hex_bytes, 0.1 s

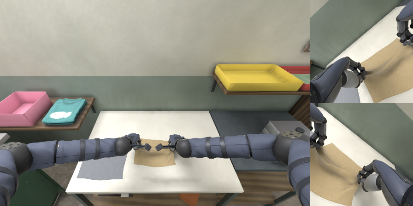R 92 672 411, -5 100 4, -3 -4 100, 0, tips 19 47 122, 24 58 126, 5 48 122, -10 43 56, -22 42 51. L -98 671 417, 5 100 4, -9 4 -99, 0, tips 19 -50 121, 27 -59 126, 5 -40 118, -10 -43 56, -22 -42 51. Base. Head 0 40. Camera 722, 0 64 77, 100 0 0

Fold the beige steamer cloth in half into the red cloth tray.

80880D7A2800800800FFF8008008007F47F07F88008008008008008008008008008007FE79E800800800FFF800800800800800800800800800800800800800800800800800800800800
